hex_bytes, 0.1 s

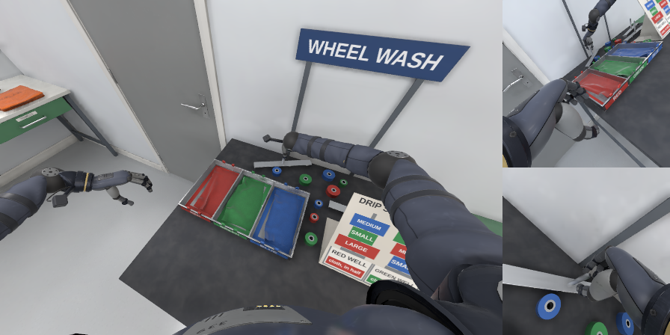R 169 619 607, 2 100 7, 25 -7 97, 13, tips 15 27 125, 15 66 126, 6 44 74, -10 41 66, -22 39 60. L -402 544 325, 35 93 -5, -75 25 -61, 60, tips 15 -9 124, 21 -84 125, 4 -84 125, -13 -84 122, -27 -86 109. Base. Head -8 50. Camera 711, 0 77 64, 100 0 0

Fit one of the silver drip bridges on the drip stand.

800800800800800800EAD7FF8538068017B0800800800800800800800800800800800800800800800800610800800800800800800800800800800800800800800800800800800800800
